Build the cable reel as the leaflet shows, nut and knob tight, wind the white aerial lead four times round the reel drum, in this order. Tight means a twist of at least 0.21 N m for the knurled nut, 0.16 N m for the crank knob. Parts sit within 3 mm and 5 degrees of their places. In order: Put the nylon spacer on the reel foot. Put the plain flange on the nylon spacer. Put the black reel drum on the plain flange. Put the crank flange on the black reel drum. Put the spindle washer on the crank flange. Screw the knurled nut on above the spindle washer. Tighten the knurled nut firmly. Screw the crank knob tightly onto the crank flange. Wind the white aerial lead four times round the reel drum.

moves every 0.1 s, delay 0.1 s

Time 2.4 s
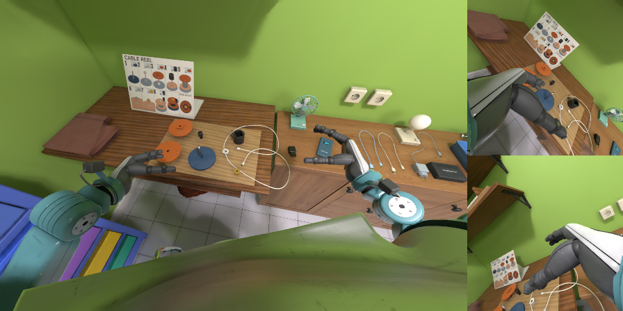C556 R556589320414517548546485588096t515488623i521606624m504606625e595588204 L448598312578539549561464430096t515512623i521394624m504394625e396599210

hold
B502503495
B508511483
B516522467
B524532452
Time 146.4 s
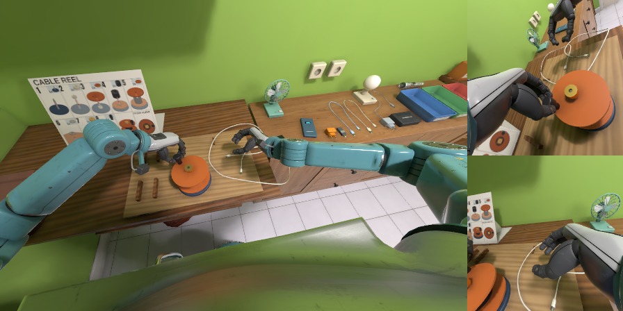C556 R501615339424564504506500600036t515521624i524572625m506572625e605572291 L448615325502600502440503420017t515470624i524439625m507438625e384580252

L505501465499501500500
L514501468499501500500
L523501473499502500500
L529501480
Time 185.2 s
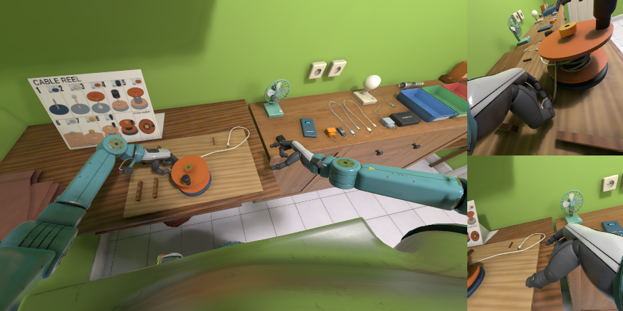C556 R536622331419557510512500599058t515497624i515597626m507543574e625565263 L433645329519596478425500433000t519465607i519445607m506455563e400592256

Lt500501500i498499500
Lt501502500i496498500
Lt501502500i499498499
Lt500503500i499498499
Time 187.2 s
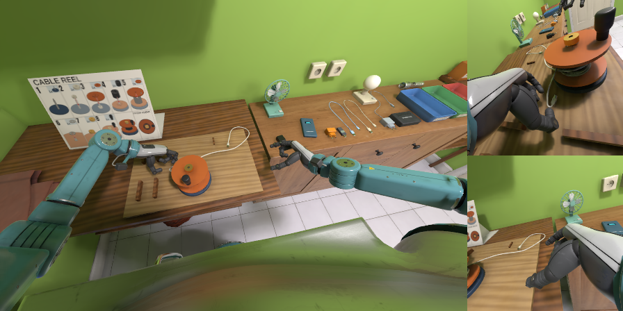C556 R536622331419557510512500599058t515497624i515597626m507543574e625565263 L431638330519596478425500433025t516481606i517426607m506457574e397590256

L488486496498489494500
L485490492497483491500
L482492490496479490500
L481494489496477489500
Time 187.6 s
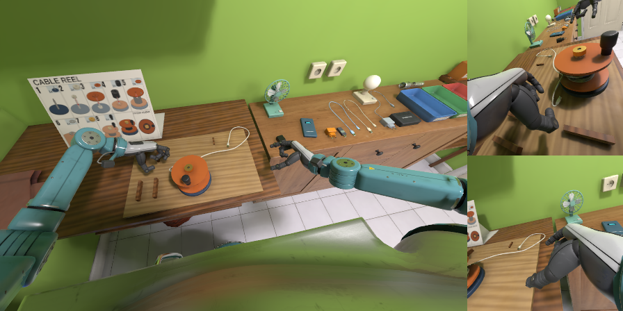C556 R536622331419557510512500599058t515497624i515597626m507543574e625565263 L426631329530593480436503423025t516481606i517426607m506457574e393590251

L481494488496477489500e494508467
L482495487496477489500e495507466
L481495487497477489500
L481495488497477489500
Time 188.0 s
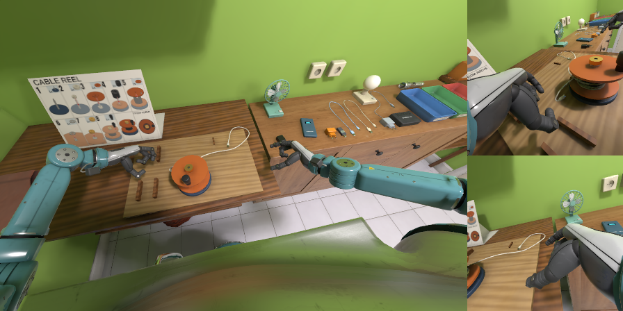C556 R536622331419557510512500599058t515497624i515597626m507543574e625565263 L419628324550586488466506406025t516481606i517426607m506457574e389593237

L482494487496477489500
L483494487496478489500
L484495488497479490500
L487497491498483492500
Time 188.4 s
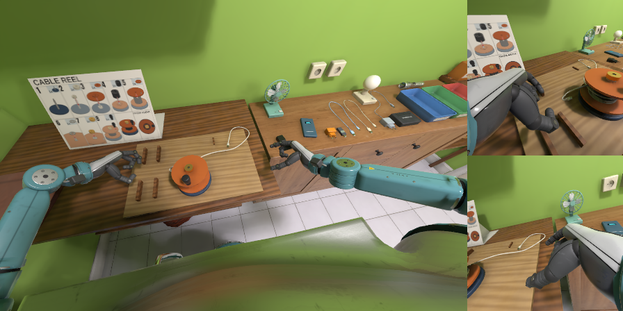C556 R536622331419557510512500599058t515497624i515597626m507543574e625565263 L412625319564577503500504400025t516481606i517426607m506457574e388593222

L491498494498489494500
L496499497499495497500
hold
hold
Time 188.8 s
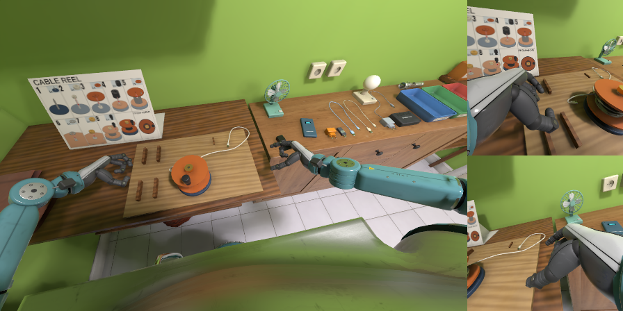C556 R536622331419557510512500599058t515497624i515597626m507543574e625565263 L408624317570571513518500402025t516481606i517426607m506457574e388594215

hold
hold
hold
hold
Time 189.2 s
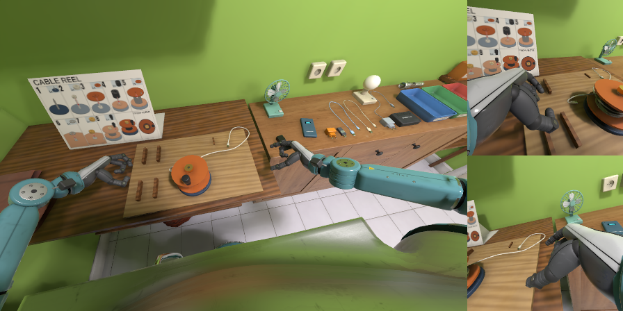C556 R536622331419557510512500599058t515497624i515597626m507543574e625565263 L408624317569571513518500402025t516481606i517426607m506457574e388594215

hold
hold
hold
hold
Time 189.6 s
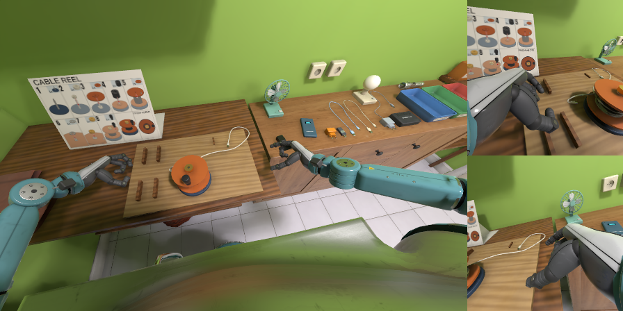C556 R536622331419557510512500599058t515497624i515597626m507543574e625565263 L408624317569571513518500402025t516481606i517426607m506457574e388594215

done
